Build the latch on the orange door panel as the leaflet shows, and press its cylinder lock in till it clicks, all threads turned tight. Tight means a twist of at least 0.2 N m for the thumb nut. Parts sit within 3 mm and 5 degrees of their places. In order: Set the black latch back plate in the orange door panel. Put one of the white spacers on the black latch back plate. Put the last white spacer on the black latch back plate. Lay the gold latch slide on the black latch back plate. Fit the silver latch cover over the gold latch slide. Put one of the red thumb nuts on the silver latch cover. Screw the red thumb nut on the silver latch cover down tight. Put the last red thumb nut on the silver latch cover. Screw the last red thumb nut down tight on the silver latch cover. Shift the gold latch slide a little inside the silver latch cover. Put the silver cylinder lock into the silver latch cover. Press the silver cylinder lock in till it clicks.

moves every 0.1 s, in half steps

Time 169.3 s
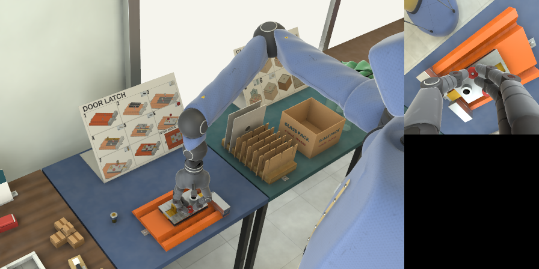C540 R510799519500600500400500508013t500482676i515517679m485517678e571681599

R500488494i500500499e497474500
R501482496m500499499
R500482497t500499500
R501488499t500498501e500472500
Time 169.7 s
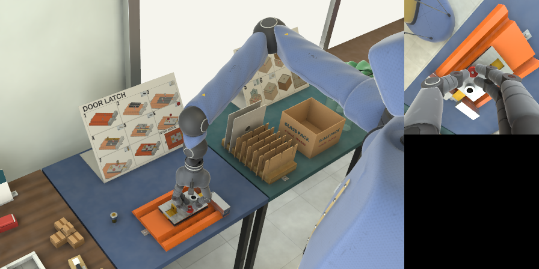C540 R510796518500600500401500515010t500484676i515517678m485516677e571676599

Rm500501501e497478497
hold
Rt500499500
hold
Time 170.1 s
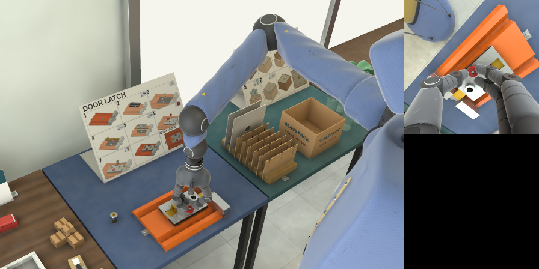C540 R510796518500600500401500515012t500482677i515517678m485517678e570673598

hold
R500496497500476500500
R500496497500436500500
R500496500500412500500e500484500
